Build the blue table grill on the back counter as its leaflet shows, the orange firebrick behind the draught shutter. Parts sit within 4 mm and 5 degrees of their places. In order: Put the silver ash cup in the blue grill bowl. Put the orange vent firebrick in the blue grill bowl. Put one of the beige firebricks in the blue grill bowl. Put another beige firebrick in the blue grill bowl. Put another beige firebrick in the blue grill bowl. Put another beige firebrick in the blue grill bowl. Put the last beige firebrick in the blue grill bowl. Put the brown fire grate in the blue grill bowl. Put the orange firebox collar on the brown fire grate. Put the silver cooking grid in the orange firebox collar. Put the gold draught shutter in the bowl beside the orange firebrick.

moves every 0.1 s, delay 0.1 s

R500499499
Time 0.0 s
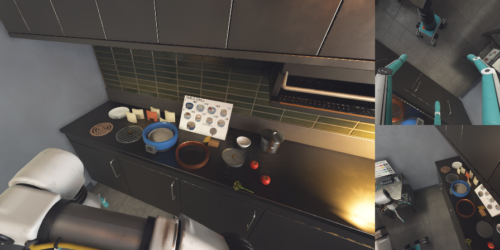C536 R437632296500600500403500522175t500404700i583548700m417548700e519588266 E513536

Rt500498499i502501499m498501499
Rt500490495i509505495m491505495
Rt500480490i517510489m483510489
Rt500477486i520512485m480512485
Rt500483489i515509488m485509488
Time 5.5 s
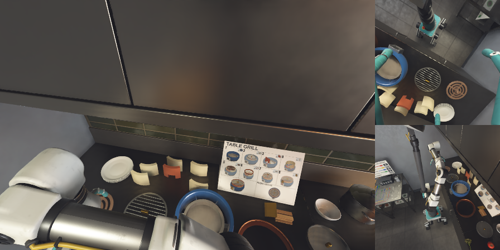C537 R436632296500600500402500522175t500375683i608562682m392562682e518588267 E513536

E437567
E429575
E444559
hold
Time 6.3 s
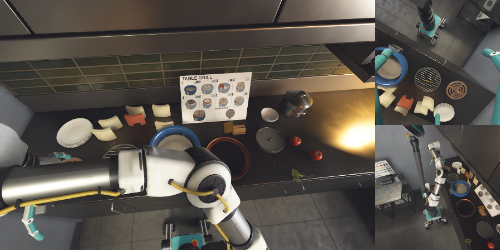C556 R419625277500600500401500490175t500375683i608562682m392562682e506581276 E494556

hold
R501500499t500501500
R507501502t500508503i494496503m506496503
R516504506t500513507i489494508m511494508
R530508513t500513508i490494508m510494508
R544512519t500511508i491495507m509495507e548496528
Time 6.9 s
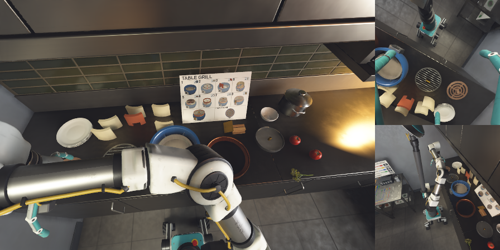C556 R422626279500600500401500490175t500386688i600558688m400558688e511581279 E494556

R558516525t500512508i490494508m510494508e562497533
R568518529t500512507i488493508m512493508e571500533
R573521531t500513504i489493506m511493506e576506533
R576522532t500512502i489493503m511493503e576511530
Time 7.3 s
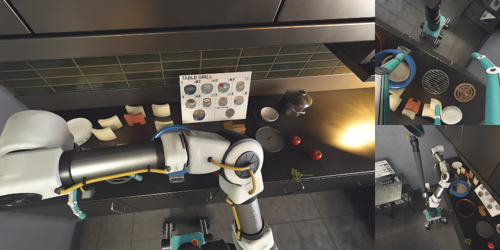C556 R441632288500600500401500490175t500402699i586550698m414550698e534580290 E494556

R575522532t500511500i491495501m509495501e576515525
R575522532t500512500i490495500m510495500e575518520
R574522532t500512500i490494500m510494500e573522516
R574522531t500512500i490494500m510494500e572525512
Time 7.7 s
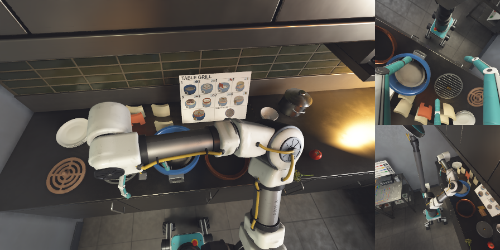C556 R466640299499600500401499490152t500420699i572542700m428542700e559586297 E494556

R574522531t500512500i490494500m510494500e570528508
R573522532t500512500i490494500m510494500e568531504
R573522532t500512500i490494500m510494500e567533499
R573522532t500512500i490494500m510494500e565535495
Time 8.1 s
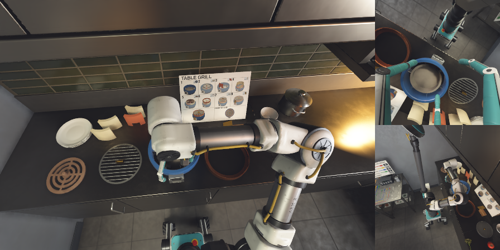C556 R491647310499600500401499490120t500436699i559534700m441534700e582596299 E494556

R574521532t500512500i489494500m510494500e563537491
R574521531t500512500i489494500m511494500e559538488
R574522532t500512500i489494500m511494500e556540485
R573522532t500512500i490494500m511494500e551538482
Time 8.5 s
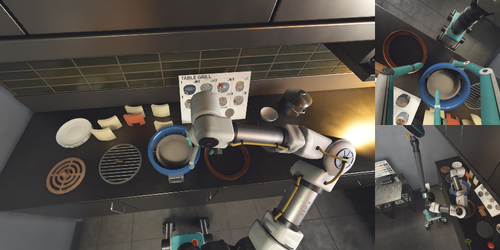C556 R516655322499600500401499490088t500453699i545526699m455526699e603608295 E494556

R573522532t500512500i490494500m510494500
R574521532t500505500i490494500m510494500
R574521532t500505500i491495500m509495500
R574521532t500506499i495497499m505497499e534535478
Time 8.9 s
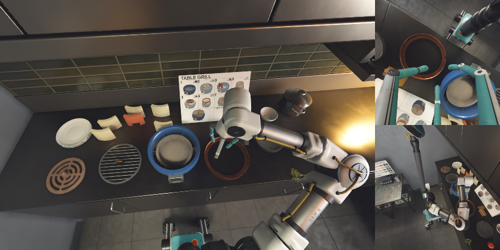C556 R541663333499600499401499490059t500465700i532518700m468518700e617621289 E494556

R574522532t500518496i483491495m517490495e530531477
R574522532t500502500i496498500m504498500e526527477
R574521532t500494502i503502502m497502502
R574521532t500491502
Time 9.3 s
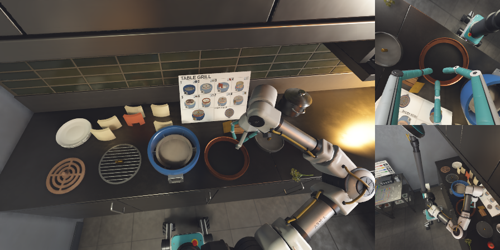C556 R566670344499600499401499490038t500474698i522513698m478512698e626630281 E494556

R574521532
R574522532
R574522532e507514493
R573522532e503510499
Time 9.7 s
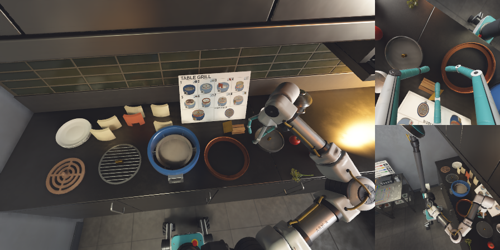C556 R591678356499600499401499490049t500468699i527516700m473515700e629637278 E494556

R571521531e500506502
R565522528
R547523521
R527523512
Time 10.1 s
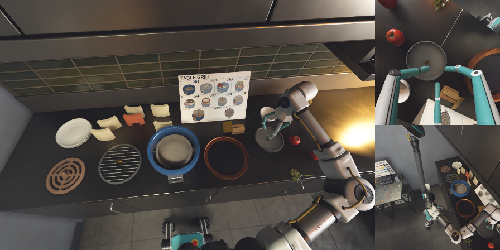C556 R615686366499600499401499490049t500468699i527516700m473515700e629639279 E494556

R511516505
hold
hold
hold
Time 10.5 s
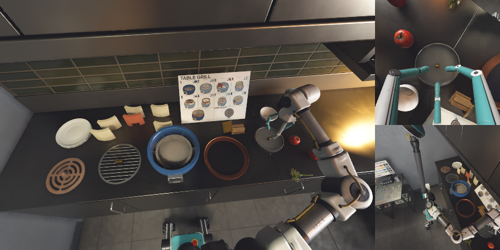C556 R619692368500600499401500490049t500468699i527516700m473515700e629641279 E494556

hold
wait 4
R498497498
R497497498
hold
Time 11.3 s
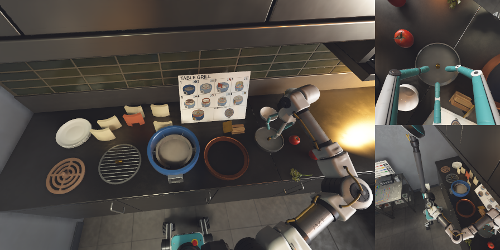C556 R619692368500600500401500490049t500468699i527516700m473515700e629640279 E494556

hold
hold
R499507497t500504500i496498500m504498500
R500516496t500505500i496497500m505497500
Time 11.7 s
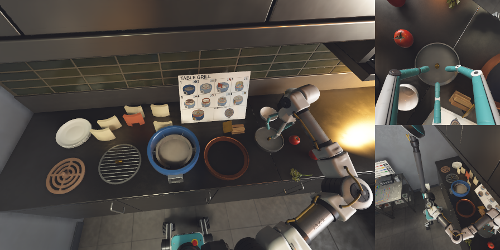C556 R619692368500600500401500490047t500470699i526515700m474515700e629641279 E494556

R500523495t500505500i496497500
R500525495i496497499m504498499
R499524496t500510497i486492496m513492496
R499522497t500502499i497498499m503498499
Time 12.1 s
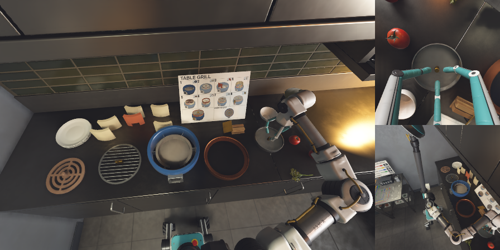C556 R619700367500600500401500490029t500477698i517510698m483510698e631644277 E494556

R499520498t500498501i504502501m496502501
R500518499
R499512499
Ri501501501
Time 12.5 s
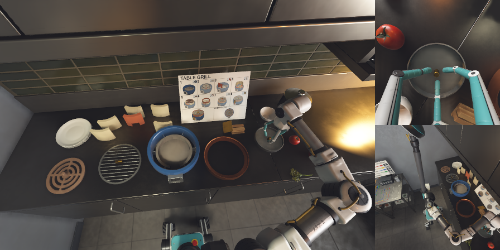C556 R619707367500600500401500490035t500475699i521512699m479512699e632646276 E494556

R499500499501500500500
hold
hold
hold
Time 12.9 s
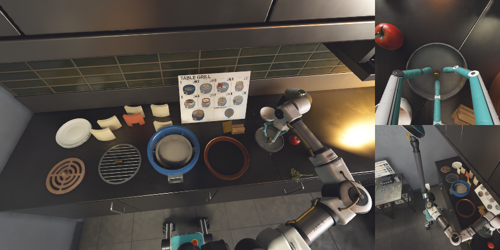C556 R619707367500600500401500490036t500475699i521512700m479512699e632646276 E494556

R498499499t500505500i495497500m504498501
Rt500511500i490494500m509495501
Rt500512500i489494500m510494500
R499499498t500503499i495497498m505497498
Rt500512495i485492493m515492493
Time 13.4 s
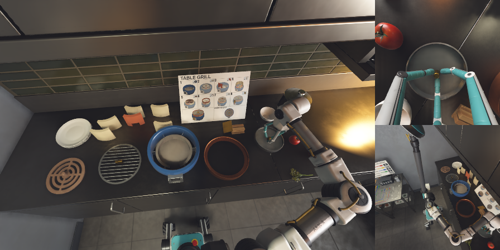C556 R619708367500600500401500490015t500485700i511506700m488507700e632646276 E494556

Rt500521491i474485487m525486487
R499498499t500529487i466480481m534480481
Rt500521492i476485488m524485488
R499496499t500519493i478485489m522486489
R499493499m522485489
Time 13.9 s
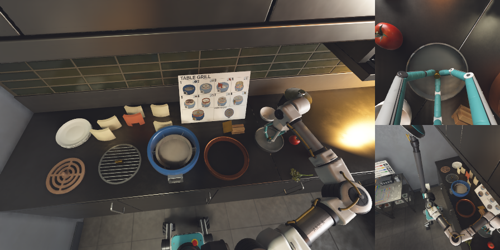C556 R619708367500600500401500490010t500487698i509506698m491506697e632646275 E494556

R499485499
R497476498t500521492i476483487m524484488
R489463497t500524491i472481485m528482485e496487506
R477454494t500527489i468479482m531480482
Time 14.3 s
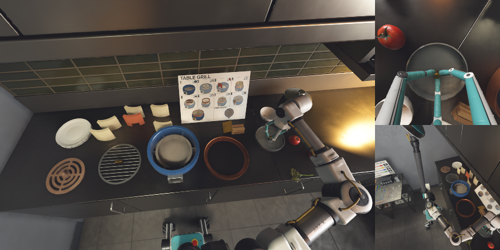C556 R618702367500600500401500490009t500487698i509506698m492506697e631645276 E494556

R457455491t500528488i467478481m533479481
R439464487
R427472485
R423475485e488486515
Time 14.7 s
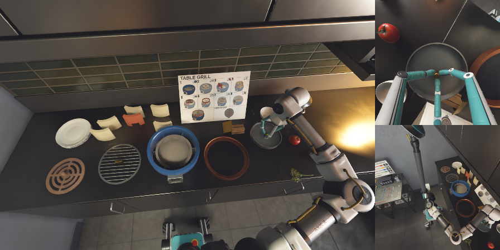C556 R601690364500600501401500490009t500487698i508506698m492505697e629640278 E494556

R422477484e486485518
R422477484e484484519
R422477484e481482521
R422477484i468477481m532478481
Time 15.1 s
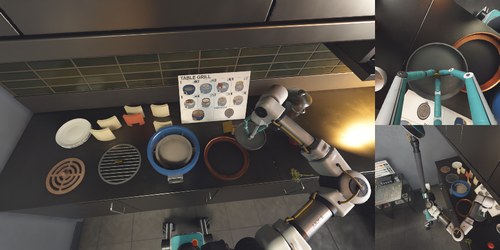C556 R575683359500600501401501490009t500487698i508506698m492505697e624634285 E494556

R422477484
R422478484
R422480484e467480528
R421482484e464478527
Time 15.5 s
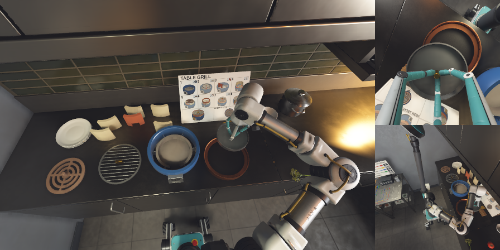C556 R549676354500600500401500490009t500487698i509506698m492505697e614627294 E494556

R420485483e459478528
R420488483e457480527
R420492483e453482527
R420494484e451483525
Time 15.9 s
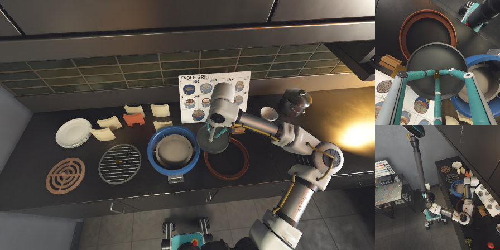C556 R526673349501600500401501490009t500487698i509505698m492505697e604621301 E494556

R420496483e448485524
R421497484i468476481m531477481e445487522
R425499484e446489519
R431501486e449493516
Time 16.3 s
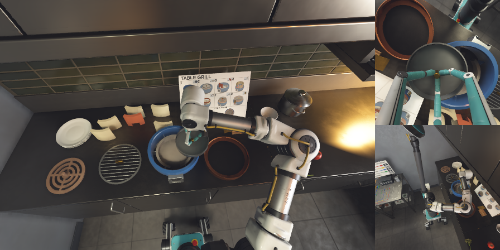C556 R497672344501600500401501490009t500487698i509505698m492505697e581614311 E494556

R445503488e459496512
R460505491e471501509
R478503494e485502505
R490501497e494501502
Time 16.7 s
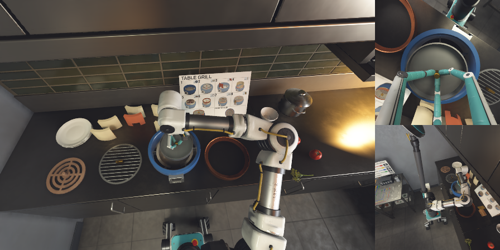C556 R482674341500600500401500490009t500487698i509504698m492505697e569613315 E494556

R497499498
hold
hold
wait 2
Ri468477481m532476480
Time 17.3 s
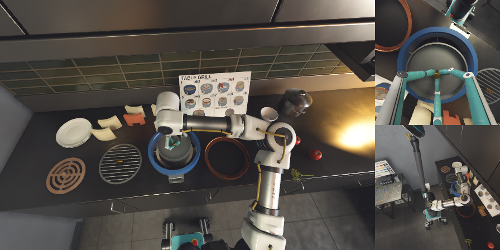C556 R481675341500600500401500490009t500487698i509504698m492504697e569613315 E494556

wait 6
R497506500499500500500
R495515501
R495525502
R496529501
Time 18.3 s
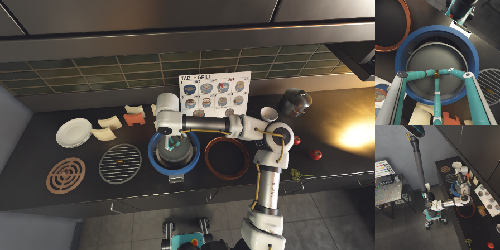C556 R481679341500600499401500490009t500487698i509504698m492504697e568615316 E494556

R498527499500500500500
R499522498
R499513499
hold
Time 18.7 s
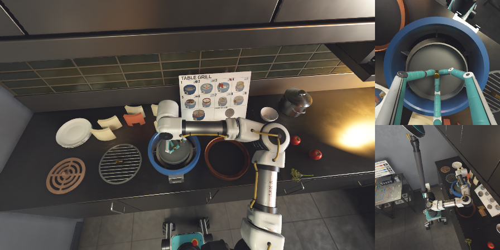C556 R480687341500600499401500490009t500487698i509504698m492504697e569619318 E494556

hold
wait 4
Ri469478482m531475480
hold
hold
